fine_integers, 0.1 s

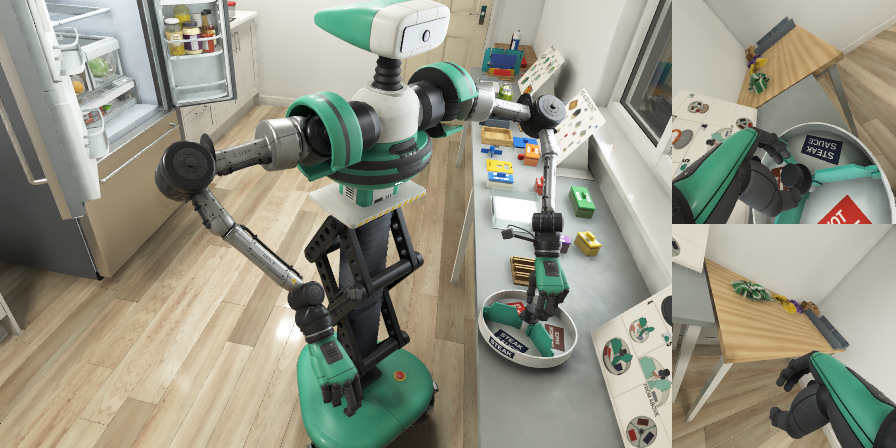R 349 -405 136, 18 -3 -98, 97 -17 18, 29, tips 15 25 124, 23 69 125, 7 69 126, -10 40 66, -22 39 60. L 441 161 109, 0 -1 -100, -76 65 -1, 42, tips 15 -18 125, 23 -75 125, 7 -75 125, -10 -40 66, -22 -39 60. Base. Camera 739 -776 943, -62 53 -58, 64 77 2
34932,-40479,13630,23003,19271,1761,2945,1508,2466,12419,2333,6895,12545,655,6927,12554,-971,4001,6574,-2168,3895,5958,44061,16080,10947,13161,-28433,176,4189,1549,-1832,12463,2332,-7536,12506,668,-7506,12542,-990,-4008,6594,-2166,-3929,5986,0,0,0

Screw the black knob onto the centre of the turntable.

34928,-40472,13628,23002,19272,1761,2945,1508,2466,12419,2333,6895,12545,655,6927,12554,-972,4001,6573,-2168,3895,5958,44115,16297,10918,16301,-26771,188,4185,1524,-1773,12461,2331,-7542,12503,670,-7501,12543,-995,-4003,6561,-2146,-3931,5991,-9,15,0
